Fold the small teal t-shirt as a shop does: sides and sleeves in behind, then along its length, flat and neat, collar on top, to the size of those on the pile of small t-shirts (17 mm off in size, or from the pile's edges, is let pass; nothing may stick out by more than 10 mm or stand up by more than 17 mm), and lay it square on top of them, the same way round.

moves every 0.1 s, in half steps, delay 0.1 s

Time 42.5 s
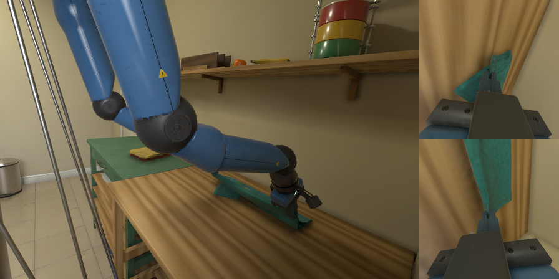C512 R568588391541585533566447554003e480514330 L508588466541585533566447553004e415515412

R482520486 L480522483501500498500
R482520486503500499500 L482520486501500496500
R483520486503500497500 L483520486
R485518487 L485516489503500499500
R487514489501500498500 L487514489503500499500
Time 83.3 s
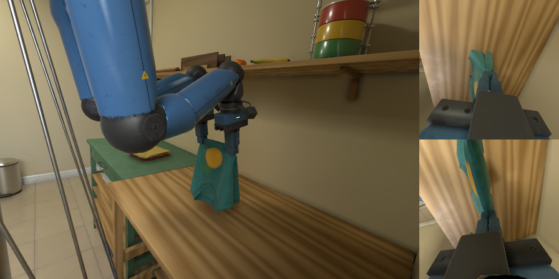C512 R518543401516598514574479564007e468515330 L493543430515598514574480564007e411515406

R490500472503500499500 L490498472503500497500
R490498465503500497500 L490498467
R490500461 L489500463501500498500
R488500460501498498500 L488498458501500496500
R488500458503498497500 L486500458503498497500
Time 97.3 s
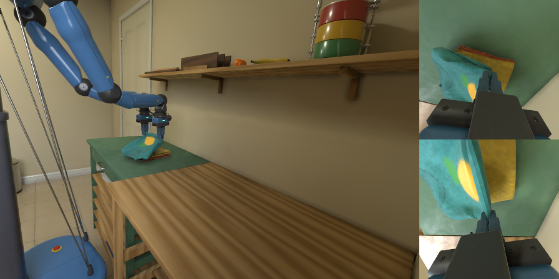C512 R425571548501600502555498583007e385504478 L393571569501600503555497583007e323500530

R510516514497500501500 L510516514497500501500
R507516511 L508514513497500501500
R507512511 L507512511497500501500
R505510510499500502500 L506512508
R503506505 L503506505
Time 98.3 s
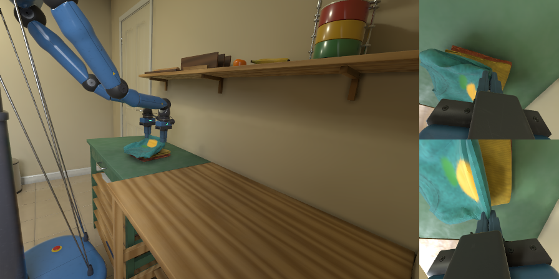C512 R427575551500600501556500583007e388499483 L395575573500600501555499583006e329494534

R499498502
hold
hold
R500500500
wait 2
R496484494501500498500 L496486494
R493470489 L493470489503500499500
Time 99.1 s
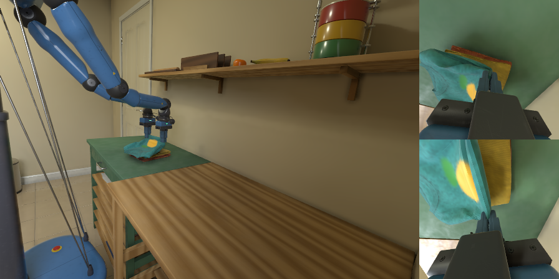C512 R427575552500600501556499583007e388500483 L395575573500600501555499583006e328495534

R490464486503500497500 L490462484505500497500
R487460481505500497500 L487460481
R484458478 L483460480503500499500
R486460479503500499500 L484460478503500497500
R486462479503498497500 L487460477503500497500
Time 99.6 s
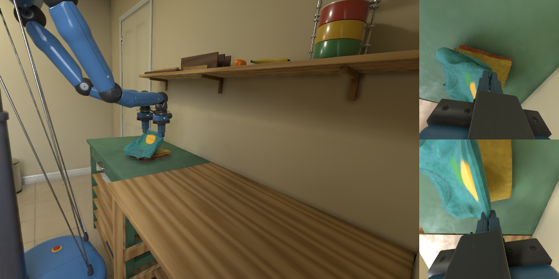C512 R424564547502600504556496583007e383506474 L392564568503600504555495583006e320503527

R485462476503498497500 L485460476503500499500
R483462475503500497500 L483462475504500499500
R483462475505500497500 L483462475505500497500
R481462475 L483462475503500497500
R482462473503500499500 L482464473503498497500
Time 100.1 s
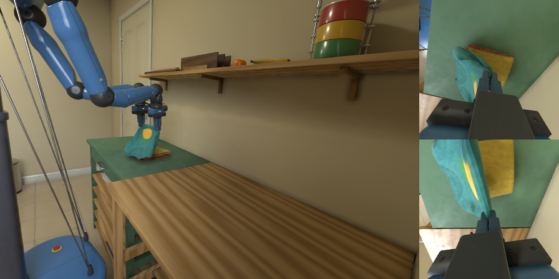C512 R420553540505600508555490583007e378510466 L388553561505600508555490583007e313507522

R482466473503500497500 L482466473505498497500
R482468471505500497500 L482468471505500497500
R480472470505500497500 L480472470
R479476468505500497500 L479476468505500497500
R478480463506500496500 L476480465506500496500
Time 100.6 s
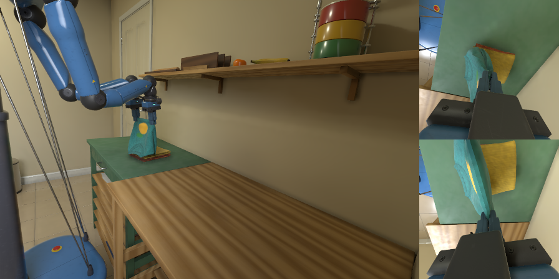C512 R415545532508599513555485582007e373513458 L383544554508599512555485582007e307511517

R477484461506500496500 L475484460506500496500
R474486458506500496500 L476486458506500496500
R472488457506500496500 L474488458508500496500
R471492459506500496500 L471492459507500498500
R470494463505500497500 L468494462505500497500
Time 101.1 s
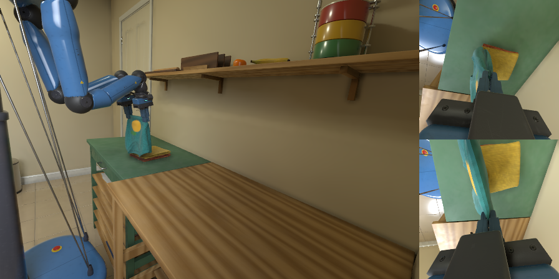C512 R408541521512597519554478581007e365516444 L376541542512597519554477581007e297514510

R465498465505500497500 L467498466503500497500
R462502469503502497500 L464502469503500497500
R462502469503502497500 L463502471503502497500
R461502470503502497500 L464502476503504497500
R463504473503504499500 L467504479505504497500
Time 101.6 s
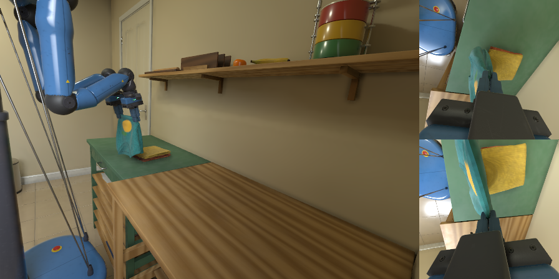C512 R398540512516596522554473579007e358516430 L366540533515596522554473579006e284516506

R467504479504504499500 L470504482
R473504485505502497500 L475504487503502499500
R480504491503502497500 L479504493503502497500
R489502496 L489502496503502499500
hold
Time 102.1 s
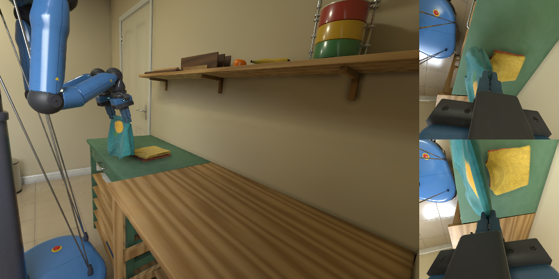C512 R390541507518595525556469577007e356515422 L359542530518595525556469577006e275516504

R500500500
hold
hold
hold
L500498500501500498500
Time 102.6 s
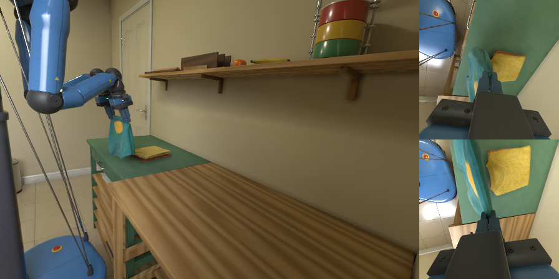C512 R390542507518595525556469577007e356515422 L359542530518595525556469577006e276516505

hold
hold
hold
hold
L498500499
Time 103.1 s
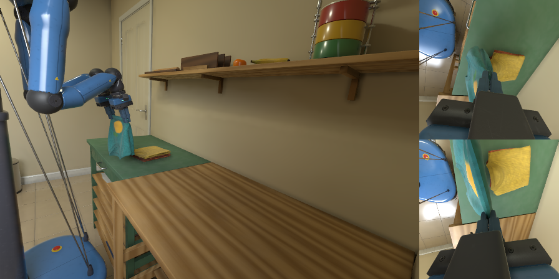C512 R390542507518595525556469577007e356515422 L359541530518595525556469577006e275516504

hold
hold
hold
hold
hold
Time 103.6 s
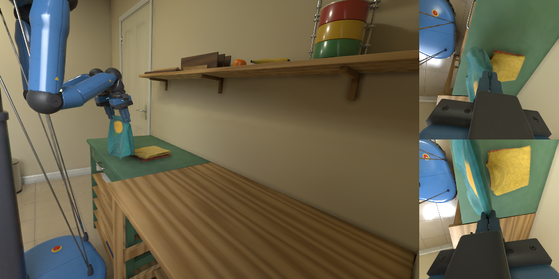C512 R390542507518595525556469577007e356515422 L359542530518595525556469577006e275516504

hold
B498497500
B494492500
B490485500
B486479500
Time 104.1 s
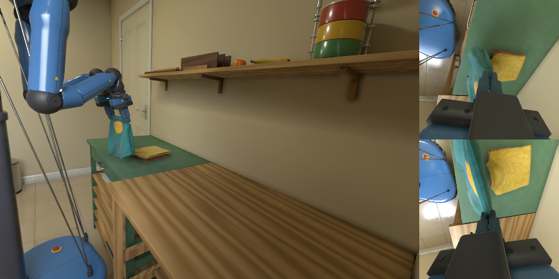C512 R391542505518595524556470577007e358515418 L359542528518595525556469577006e276516501

B482474500
B478470500
B476466500
B475464501
B475463501
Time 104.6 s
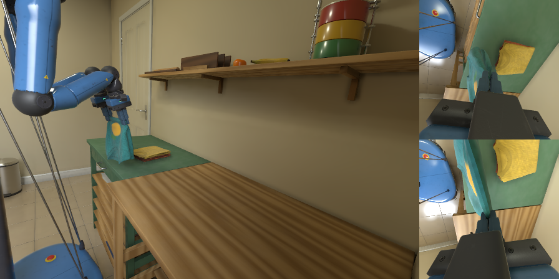C512 R396542486518595525556469577007e364515398 L365542508518595525556469577006e282516480

B474463500
B474463500
B475464500
B477466500
B480470500
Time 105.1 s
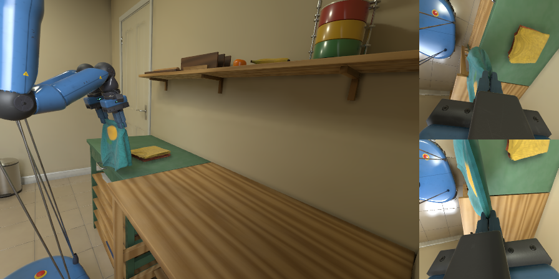C512 R404542462518595525556469577007e371515374 L372541484518595525556469577006e289516457

B483475500
B486480500
B489485501
B494491501
L499500504
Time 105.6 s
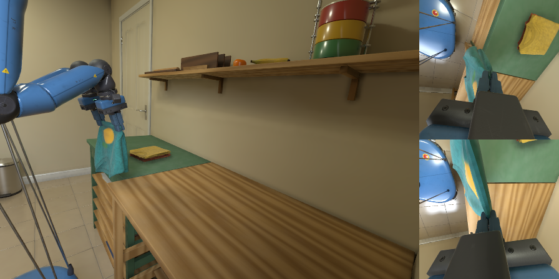C512 R408542448518595525556469577007e374515362 L377541470518595525556469577006e293516445

B500497499
B499491498
B499484496
R504500493502500501500 B499479495
B498473494
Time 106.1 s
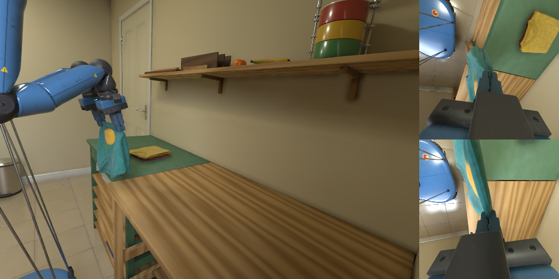C512 R411541445519595524556469577007e378515358 L380542468519595525556469577006e298516441

B497468493
B498463492
B498460492
B498456491
B497453490
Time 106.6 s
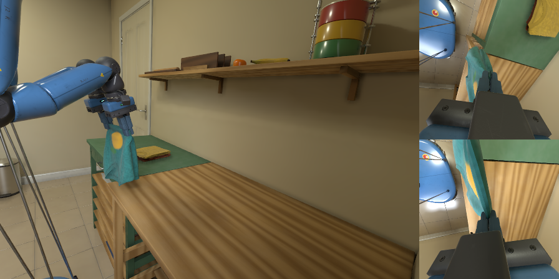C512 R427542428519595524559469575007e393515342 L397542452519595524559469575006e315516428

B497451489
B497448488
B497446488
B496446488
B496446488
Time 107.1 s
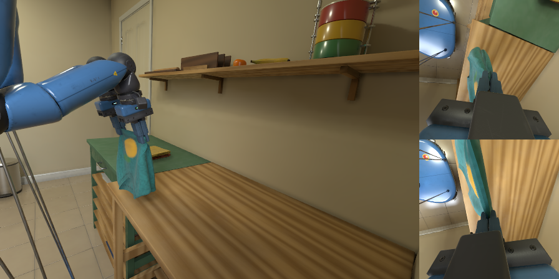C512 R450542404520595524562469572007e412515319 L421542429520595524562469572006e338516409

B497446488
B497447489
B497449489
B497451489
B497454490
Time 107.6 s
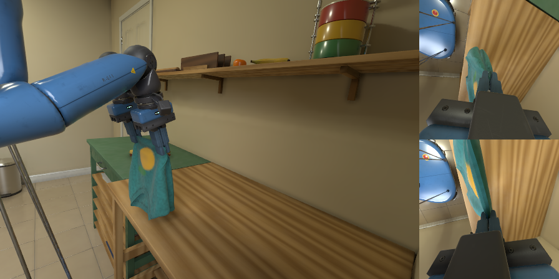C512 R472542379521595523565469569007e430515296 L444542405521595523565469569006e360516388

B497458491
B498462492
B499467492
B499472493
B498477495
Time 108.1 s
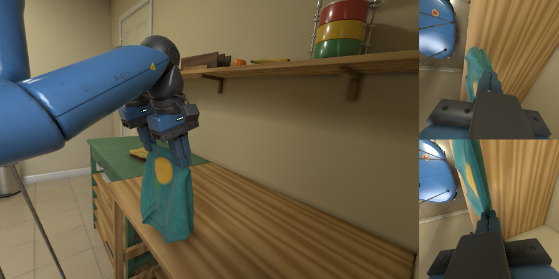C512 R487542359522595522567469567007e441515279 L460541386522595522567469567006e374516374

B499482497
B499487497
B500493498
hold
hold
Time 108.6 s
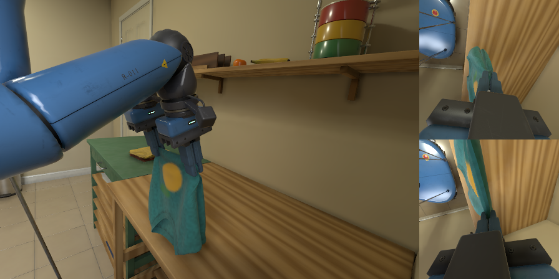C512 R493542352522595522568469566007e445515274 L466541380522595522568469566006e379516369

hold
hold
hold
hold
hold
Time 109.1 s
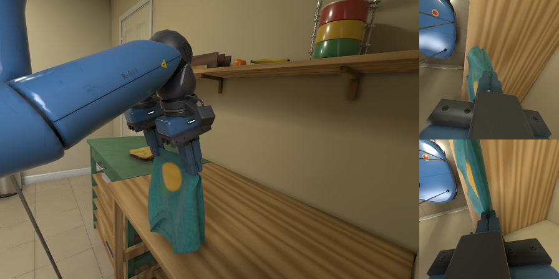C512 R492542353522595522568469566007e445515274 L465542381522595522568469566006e379516370

hold
hold
hold
hold
hold
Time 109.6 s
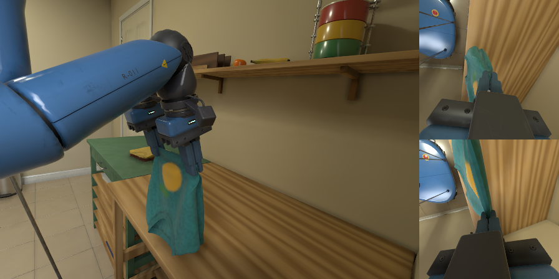C512 R492542353522595522568469566007e445515274 L465542381522595522568469566006e379516369

hold
hold
hold
hold
hold
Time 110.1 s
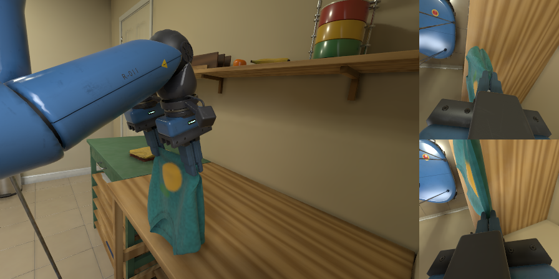C512 R492542353522595522568469566007e445515274 L466542380522595522568469566006e379516369

hold
R500504500 L500504500
R500516500e500516500 L500516500e500516500
R500532500e500534500 L500532500e500534500
R500540500e500542500 L500540500e500542500
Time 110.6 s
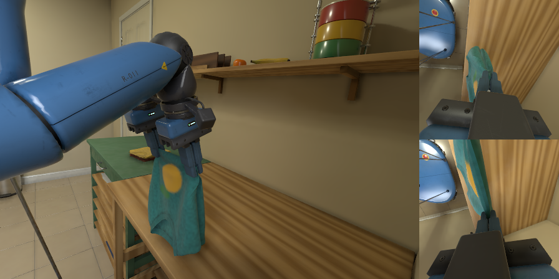C512 R492545353522595522568469566007e445518274 L466544380522595522568469566006e378520369

R500536500e500540500 L500538500e500540500
R500526500e500532500 L500526500e502532501
R500512500e500516500 L500510500e502516501
hold
hold
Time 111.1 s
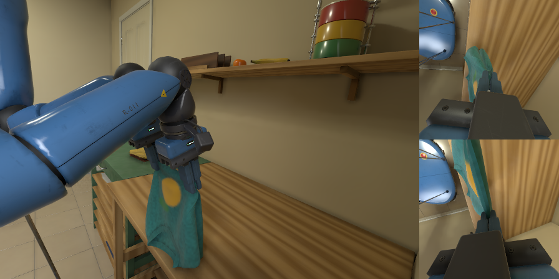C512 R492552353522595522568469566007e445525274 L466551380522595522568469566006e379526369

hold
hold
hold
hold
R503506505497504501500 L505506510499504502500
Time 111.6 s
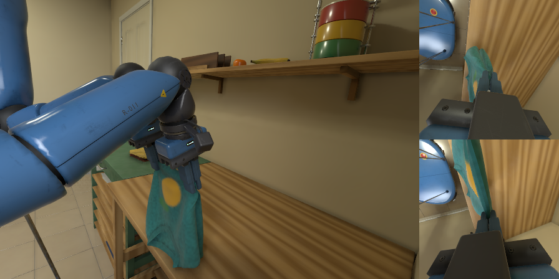C512 R492552353522595522568469566007e445525274 L466551380522595522568469566006e379526369

R506512513497508503500 L512514521497508503500
R510516520497506503500 L515518526497506503500
R513518525497502503500 L517520526497502503500
R514520528496500505500 L516520528496500505500
R515520530496500505500 L514520528496500505500
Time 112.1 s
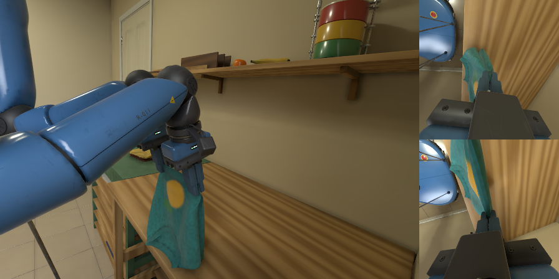C512 R495556358520596518571473565007e449526281 L469556386520596518571473565006e383526370

R516522528496500505500 L516522528497500503500
R517522526496500505500 L517522526497502503500
R517522526497500503500 L517520526496500505500
R515520524497500503500 L515520524496500505500
R515520524497500503500 L516522522497500503500
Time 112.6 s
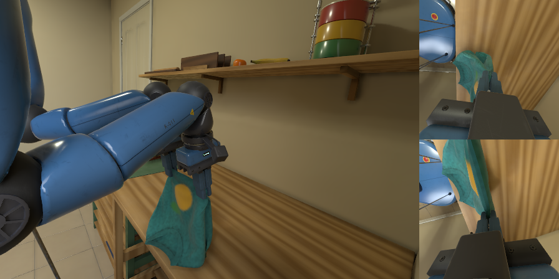C512 R499562365516598514572479566007e453526290 L474562394515598514572479566006e389526371

R516522522497502503500 L515522524497500503500
R516522522496502505500 L515522524497500503500
R518522523496500505500 L518522523497500503500
R518522521497500503500 L518522521496500505500
R518522521497500503500 L518522521496500505500
